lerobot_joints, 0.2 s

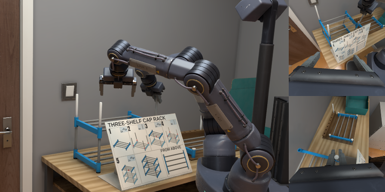R joints -43 45 -105 98 -7 67 83, 284 -505 321, -43 -48 -76, -74 67 0, 11. L joints -16 43 27 52 0 78 -57, 522 -103 423, -4 -65 -76, -100 6 0, 110. Torso joints 589. Base. Camera 631 1385 677, -14 -97 -17, -99 13 6
{"right_j1.pos": -43.5, "right_j2.pos": 45.4, "right_j3.pos": -105.3, "right_j4.pos": 97.6, "right_j5.pos": -6.7, "right_j6.pos": 67.4, "right_j7.pos": 83.1, "right_grip.pos": 10, "left_j1.pos": -16.5, "left_j2.pos": 42.9, "left_j3.pos": 27.3, "left_j4.pos": 52.0, "left_j5.pos": -0.1, "left_j6.pos": 77.7, "left_j7.pos": -57.3, "left_grip.pos": 100, "t1.pos": 588.7, "forward.pos": 0.0, "left.pos": 0.0, "turn_left.pos": 0.0}

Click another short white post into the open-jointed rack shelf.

{"right_j1.pos": -42.3, "right_j2.pos": 46.1, "right_j3.pos": -103.7, "right_j4.pos": 99.4, "right_j5.pos": -6.0, "right_j6.pos": 65.1, "right_j7.pos": 83.9, "right_grip.pos": 0, "left_j1.pos": -16.5, "left_j2.pos": 42.9, "left_j3.pos": 27.3, "left_j4.pos": 52.0, "left_j5.pos": -0.1, "left_j6.pos": 77.7, "left_j7.pos": -57.3, "left_grip.pos": 100, "t1.pos": 588.7, "forward.pos": 0.1, "left.pos": 0.1, "turn_left.pos": 0.0}
